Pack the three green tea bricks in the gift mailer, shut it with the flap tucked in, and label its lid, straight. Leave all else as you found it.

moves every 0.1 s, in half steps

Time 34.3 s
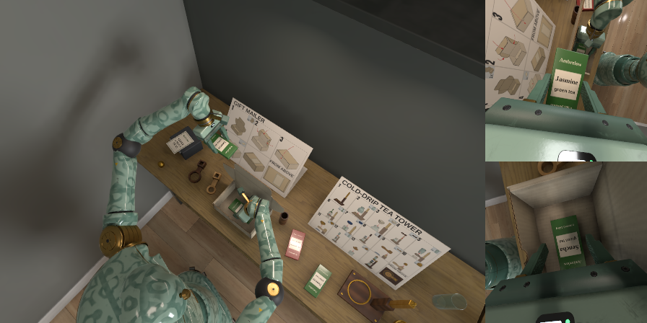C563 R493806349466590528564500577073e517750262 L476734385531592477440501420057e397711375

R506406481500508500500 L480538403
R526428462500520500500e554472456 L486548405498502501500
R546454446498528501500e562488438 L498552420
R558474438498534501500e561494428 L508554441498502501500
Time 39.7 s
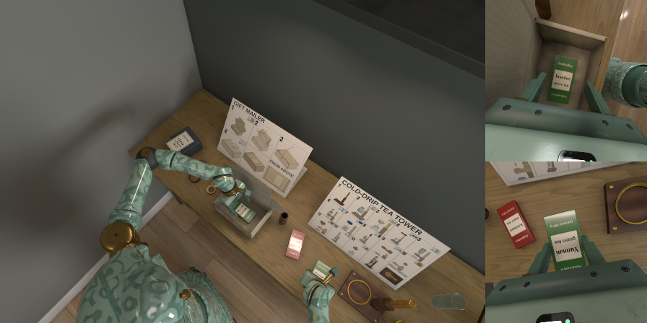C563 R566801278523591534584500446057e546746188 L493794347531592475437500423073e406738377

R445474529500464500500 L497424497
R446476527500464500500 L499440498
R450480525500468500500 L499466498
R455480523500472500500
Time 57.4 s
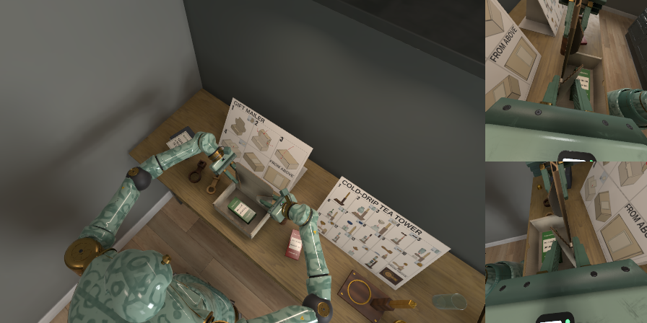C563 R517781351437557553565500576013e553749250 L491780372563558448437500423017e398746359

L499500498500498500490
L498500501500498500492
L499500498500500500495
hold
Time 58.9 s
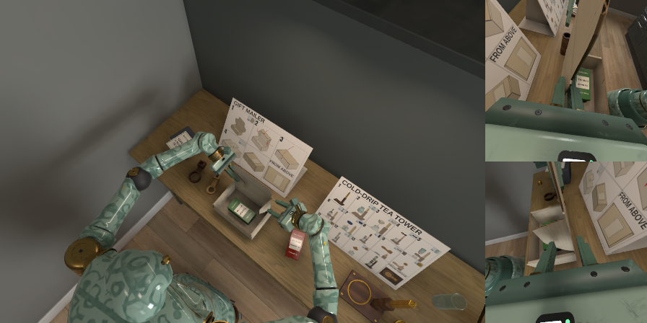C563 R528780342439559553565500576040e556747241 L491780372563557448437500423007e398746359

R562452511482500481490
R540436538477500474500
R516432549477500472500
R483434558475500473500
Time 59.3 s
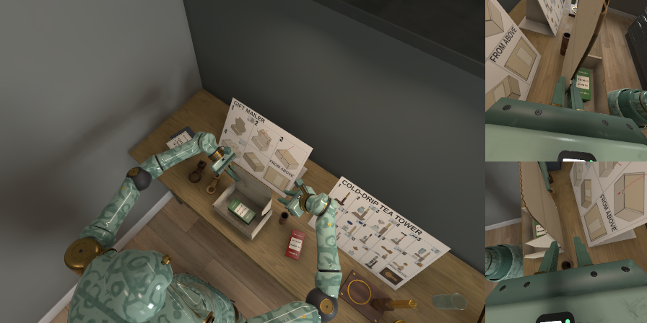C563 R535767350450576542565500576030e554735253 L491780372563557448437500423007e398746359

R454440560477500472500
R437444560479500472500
R432448553480500475500
R419462535485500484503
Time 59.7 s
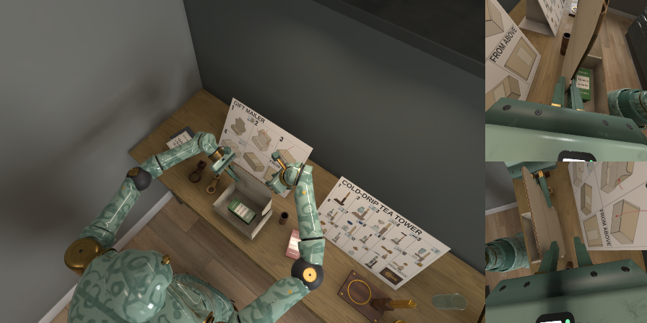C563 R521755362465589529564500577030e543721273 L491780372563557448437500423007e398746359

R412484512493500492517
R430510486499500496500
R451530472500500500511
R470548473 L504498500
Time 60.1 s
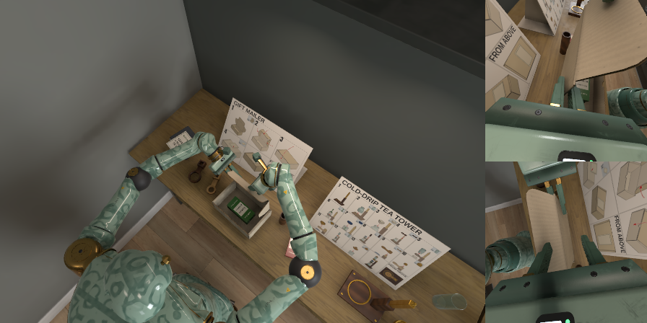C563 R508758359468591527565500576057e542719275 L491780372563558448436500423009e397746359

R480558480500500500491 L503498501500498500533
R489558487 L485504499
R493552492 L463510503498496501536
R496532495 L438508530
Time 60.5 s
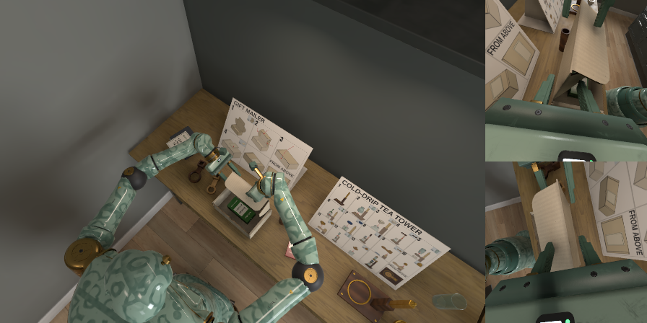C563 R506768356468591527565500576048e544725273 L485782373563558449437500422044e392747360

R497516497502500499497 L427504549501500502500
R489514487507500495500 L437512532511500511500
R477520474511500489500 L456524504519500523503
R472526466516500485500 L472528483524500529500
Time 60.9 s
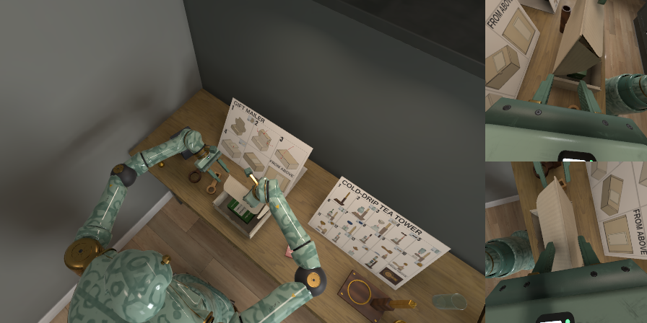C563 R501771351474590534564490576046e547728268 L473786377554572456437500422047e382744363

R471532464518500485500 L480528475524500529500
R475538467520500484500 L483530472524500529500
R478540470519500482504 L484528474524500529503
R479538474518500485500 L485524478523500526500
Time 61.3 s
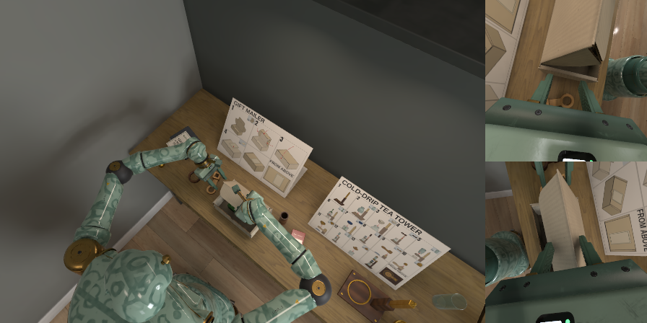C563 R496778345483588545562474574050e550730264 L470792372539586469437500422050e381740364

R481530479515500488500 L489518481516500520500
R489520487510500492500 L493510488509502512500
hold
L498500501
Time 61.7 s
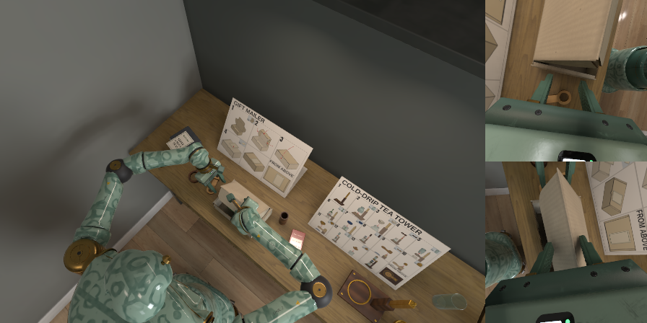C563 R494781343487585550561467572050e551732262 L469794370533591473437500422050e382738364

hold
L502502499
L510514492
R500506500498500501503 L519528489
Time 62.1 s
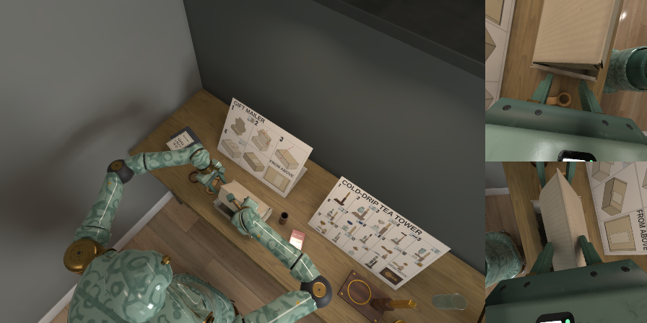C563 R494781343487585550561467572050e551732262 L470796369533591473437500423050e382738364

R497520499500500500500 L515532490
R493534498502500499505 L509528495
R493538498 L502518499
R492538497501500497496 L500506500
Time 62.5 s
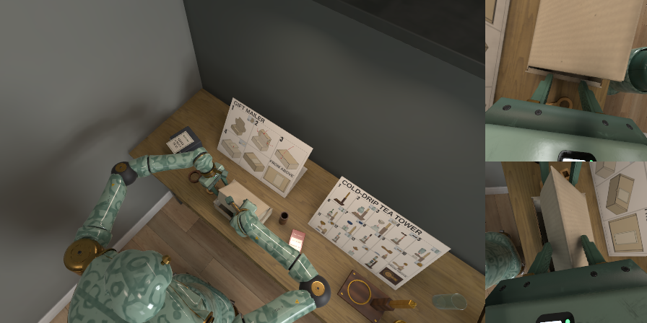C563 R493787342488585551561466572056e550735263 L472801368533591473437500423050e385742363

R490536497503500497500
R489532498502500499497
R489526498494500507500
R490524495485498512505
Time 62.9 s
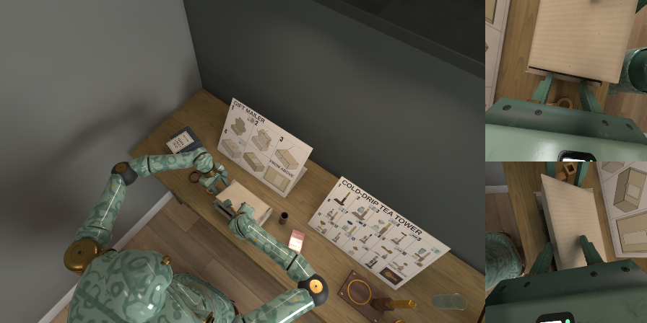C563 R491793341487586549562468572052e549738264 L472801368533591473437500422050e385742363

R491520493479498519500
R493514492476500522510
R489512489477500519500
R489512489480500516500
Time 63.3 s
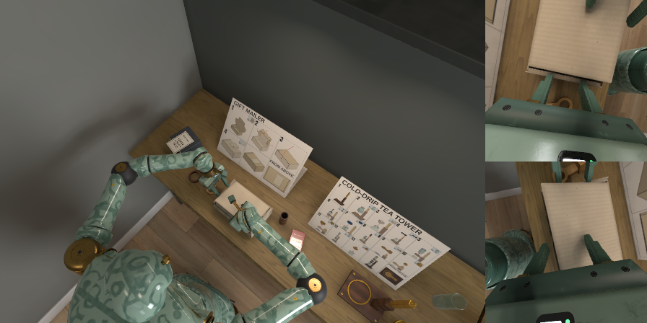C563 R489796339475590535564488576068e549740264 L472801368533590473437500422050e385742363

R493508492489500511500
R496502495
hold
hold
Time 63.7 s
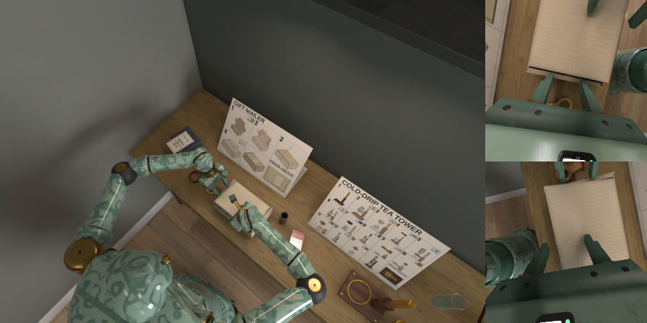C563 R488796339472590533565493576068e549741265 L472801368533590473437500422050e385742363

R499508498496500501503 L491480505501502502484
R499516496493500505505 L481458511501502502476
R499520496494500507500e497504503 L464440518502500499500
R497520497493500505500e499504503 L449438519
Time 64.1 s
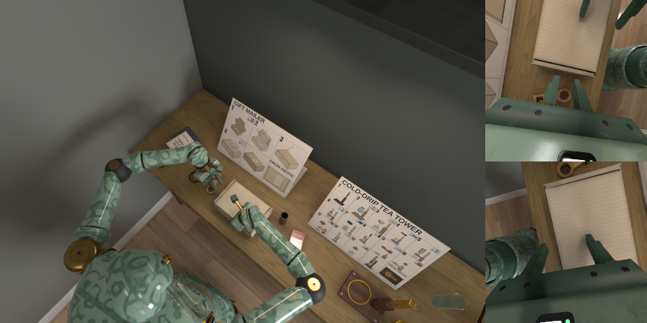C563 R488800338469591529565498576073e548742265 L466791371533591474437500423026e381737364

R497512497 L446448516
R497500499498500501497 L453464511497498499500
R500478500 L472484504488490496500
R507454506501500502475 L489500500478480493500
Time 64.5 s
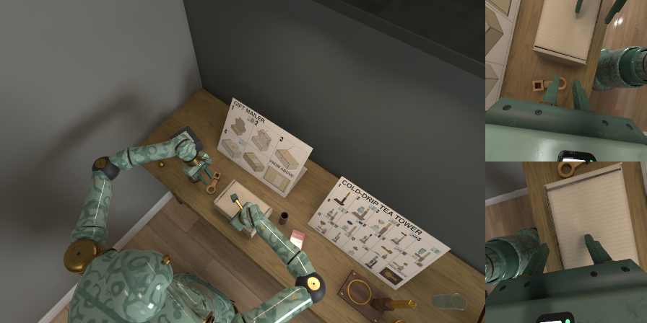C563 R488797338468591528565499576056e548741265 L458785373536588470441497419026e371734364

R523444526 L496508500476474492500
R540444545500498500473 L494508502475474490500
R549450556 L495506504475474490500
R552454559498500501482 L492504507476474492500
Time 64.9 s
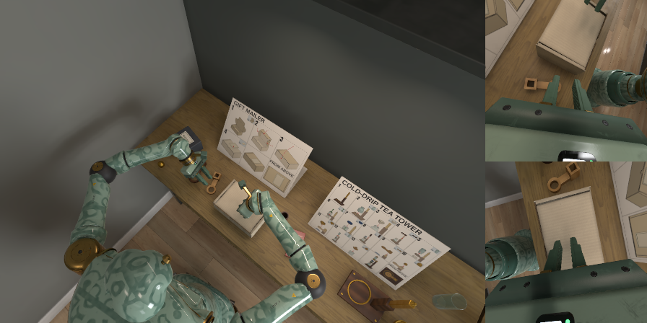C563 R497786349468591527564500577003e547735268 L457787374549579463457485411026e365740363

R545462551 L490504508476474492500
R536470540 L491504510476474492500
R519484521 L494502507485484495500
R507494506
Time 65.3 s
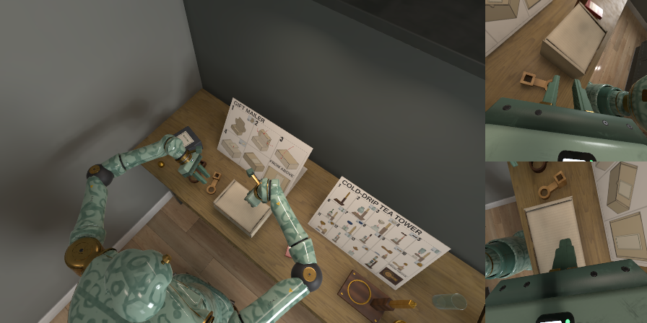C563 R503781356467591527564501577000e545732273 L455788376558572461470474408026e360745362

hold
L501498497500500500500
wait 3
R499498498
hold
hold
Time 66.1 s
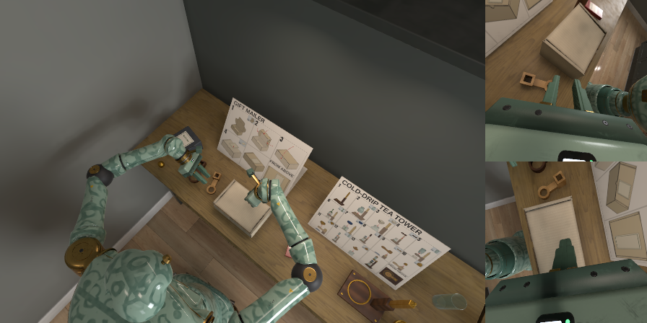C563 R503781356468591527564500576000e545732273 L455787375558572461470474408026e360745362

L499500498500498500500
L499500503493492498500
L495500508485482495500
L487502518474470493500e472532487
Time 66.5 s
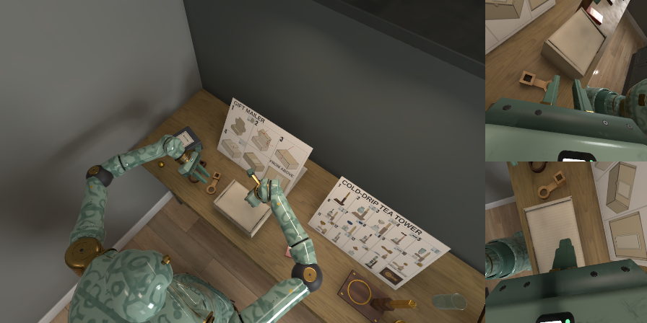C563 R503781356468591527565500576000e545732272 L455788376562569461476470408026e359746361

L479502529464458490500e461542481
L469504542455448489500e452546475
L453506556448438487500e440548467
L432508570442432488500e433546459
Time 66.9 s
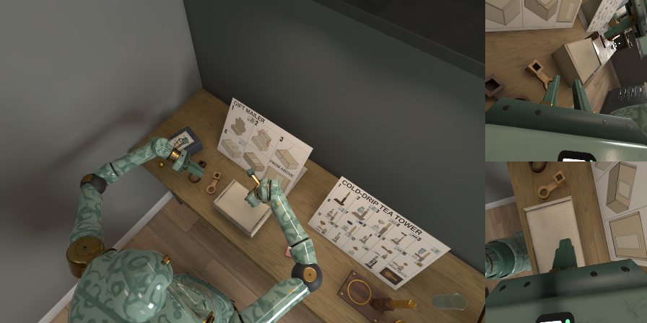C563 R503781356468591527565500576000e545732272 L448789385580551469506442419026e349756356

L414508579440430488500e432538455
L399508585442430488500e430530451
L387508585444430487500e430520451
L380504579448434487500e435508452
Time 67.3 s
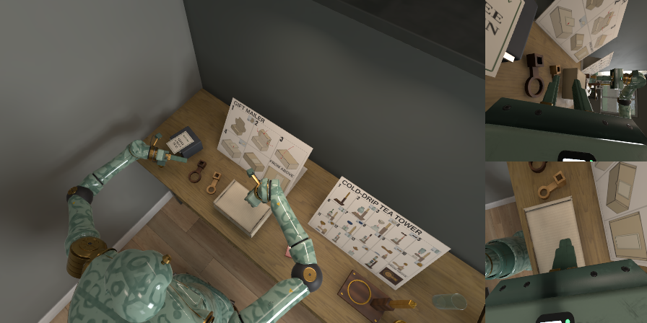C563 R503781356468591527564500576000e545732272 L427790403594535498531413463026e334762346

L383500570455442489500e443500457
L392496560464450490500e452494464
L411496546470460490500e462492472
L434494534480470493500e473492480
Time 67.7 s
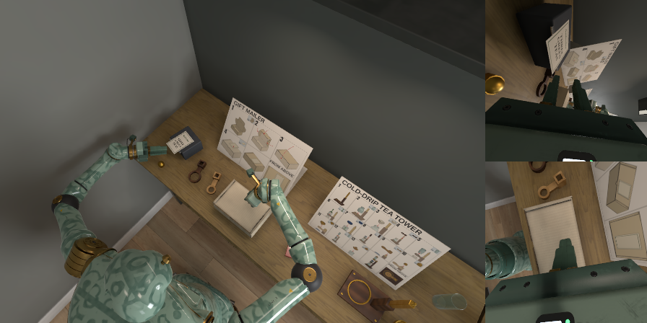C563 R503781356468591527564500576000e545732272 L403790416592530524530405502026e323761337

L460494519490482495500
L483496506495492498500
L496500501
hold
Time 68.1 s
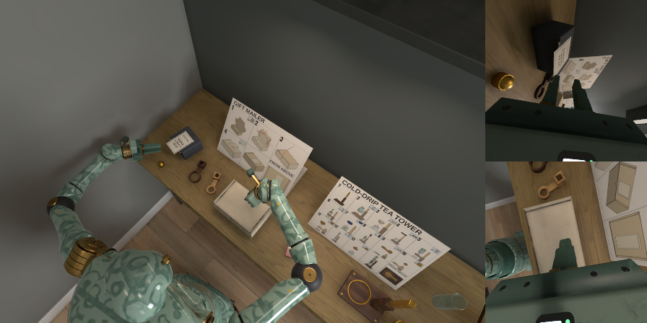C563 R503781356468591527565500576000e545732272 L398789418591529530528404510026e321760336

hold
L509520501499500492500
L517540506499500485500
L526550514498500484500
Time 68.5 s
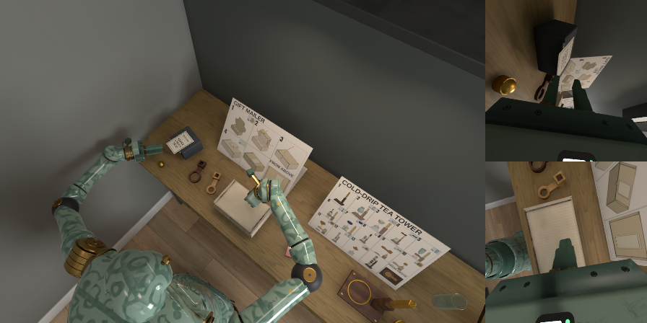C563 R503781356468591527564500576000e545732272 L400794419592525530523403510026e325765336

L536544516498498484500
L541528517498498490500
L537510518
L521502511
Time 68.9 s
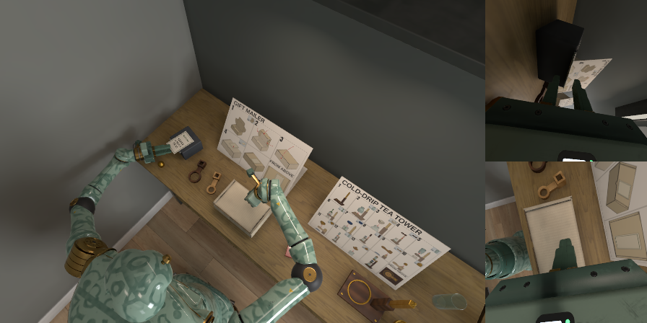C563 R503781356468591527565500576000e545732273 L408800423594518530515402511026e335773340

hold
hold
L498498501500500500500
L500498500
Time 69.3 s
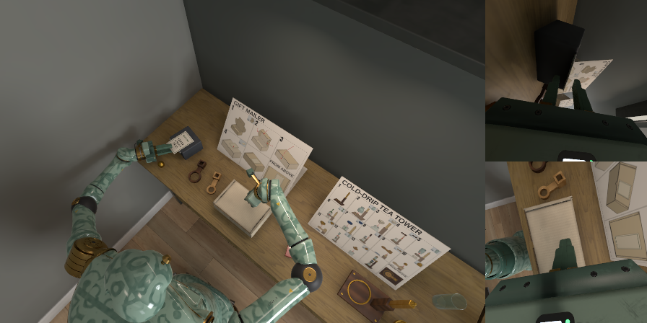C563 R503781356468591527564500576000e545732273 L408800424594518530515402511026e336773340

L499498498500500500474
L499498498
hold
hold
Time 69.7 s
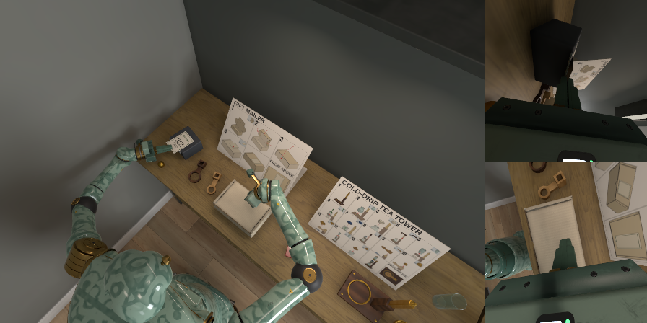C563 R503781355468591527564500576000e545732272 L408799424594517530514402511000e336773340

L499506498
L500484500
L501458497
L509430490
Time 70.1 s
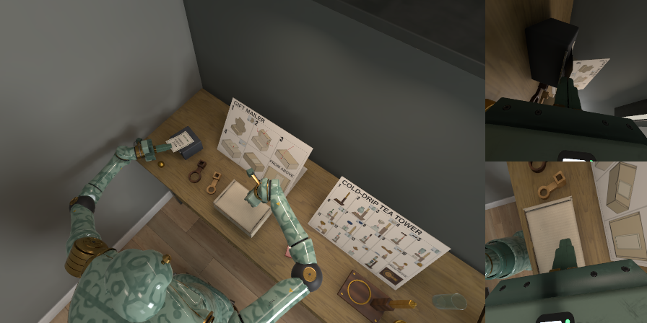C563 R503781356468591527564500576000e545732273 L409793424594518531515402511000e332769340

L518424474
L533454447500498500500
L548490422501496497500
L554506411501494497500
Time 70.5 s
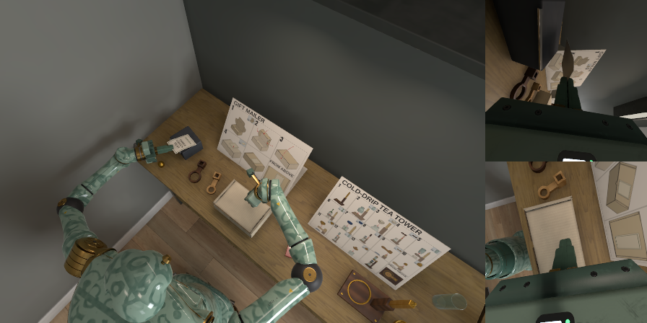C563 R503781356468591527564500576000e545732273 L416786413593517532514402511000e325767336

L556508410501494497500
L559506414501496497500
L563504417502496499500
L562500425502496499500
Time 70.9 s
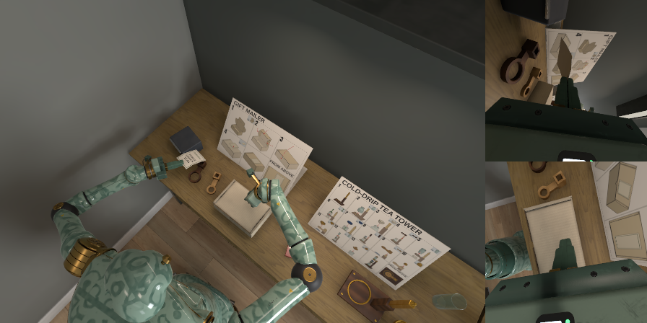C563 R503781356468591527564500576000e545732273 L429787395592516536513401511000e322766332

L560498432501496497500
L561496434501496497500
L564496431504496499500
L565496429502496499500
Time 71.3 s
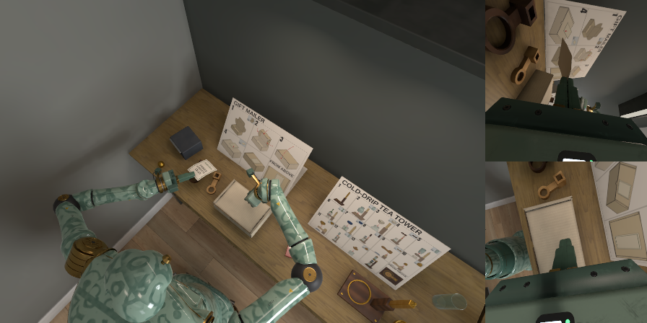C563 R503781356468591527564500576000e545732273 L445787379590514540511401510000e328763341

L568498425502496499500
L567498428502496499500
L563498434502496499500
L560498437502496499500
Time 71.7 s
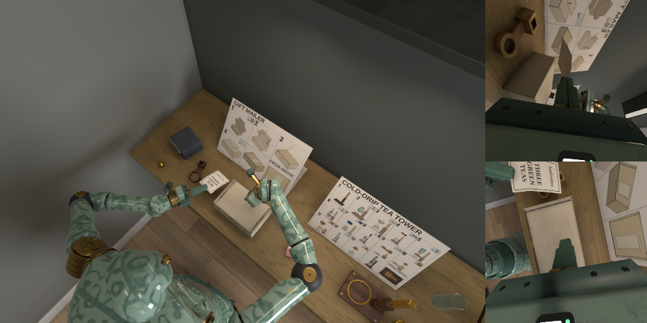C563 R503781356468591527564500576000e545732273 L458787365589513543510401509000e337769344

L561498436501494497500
L570498431501494497500
L576498431501494497500e595558490
L582498433
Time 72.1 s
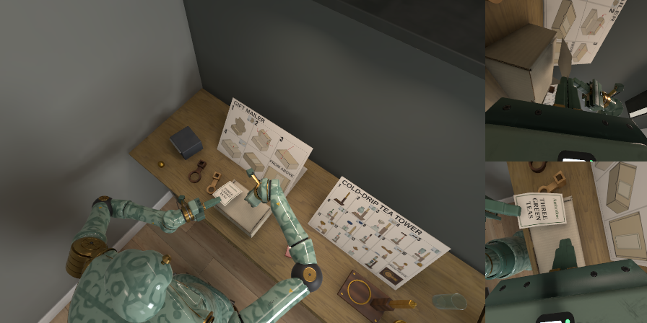C563 R503781356468591527564500576000e545732273 L473787351588511547508401508000e355782342

L583498437502496499500
L571500445500494500500
L557500457
L529500476502498499500
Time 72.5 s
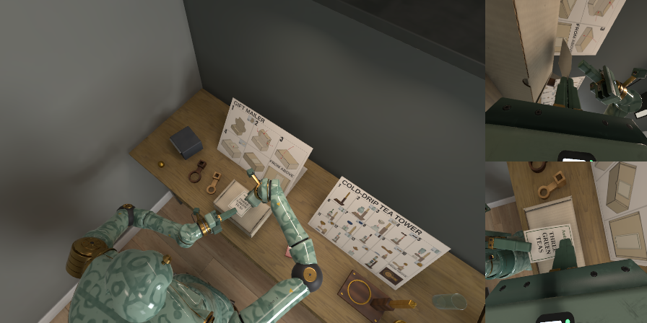C563 R503781356468591527565500576000e545732273 L490786339586510550507401508000e376792336

L510500492
hold
hold
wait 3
L498500501
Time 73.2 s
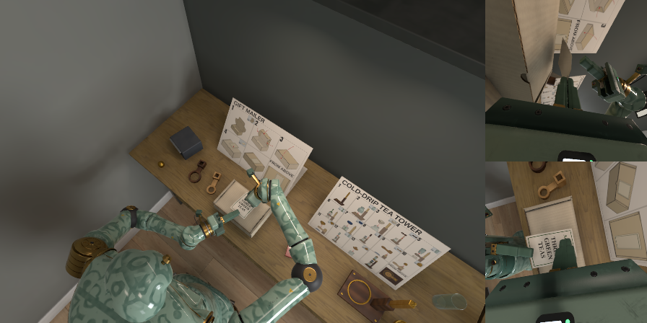C563 R503781356468591527564500576000e545732273 L490787339586510550507401507000e376792336

hold
hold
hold
L501514497
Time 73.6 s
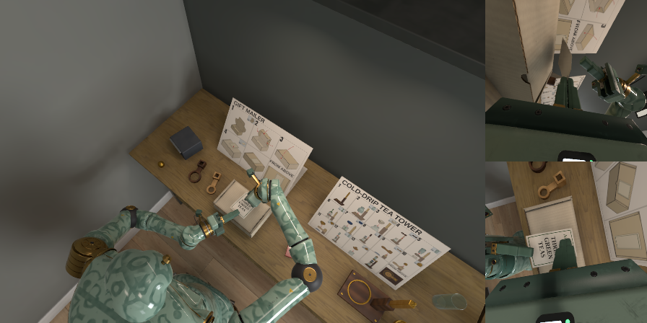C563 R503781356468591527564500576000e545732273 L490787339586510550507400507000e376792336

R499504498 L502530495500498500500
R500524500 L502534493e500508489
R502546499 L500530494
R502562499 L496528495
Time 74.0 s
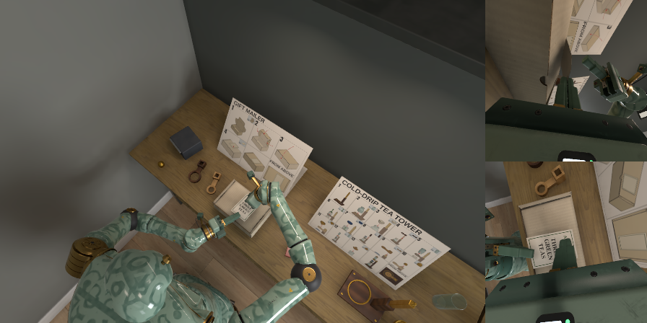C563 R504788356468591527564500577000e545735273 L491794338586510551507400507000e376793333

R499568498 L494526496
R497560499 L496516495
R500546500
R500526500
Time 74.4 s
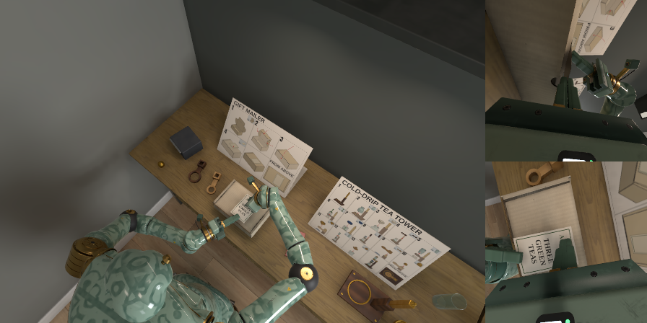C563 R503800356467591527564500577000e544741273 L490797338586510551507401507000e375794332

hold
hold
L499494498500500500512
L497490497
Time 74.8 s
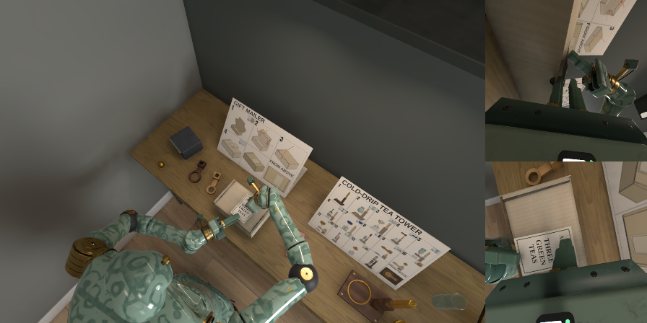C563 R503800356468591527564500577000e544742273 L490796338585510551507401507012e375794332

L482490486
L463490471500500500518
L449482455
R499502498500500500510 L441480452498500501521e458506486
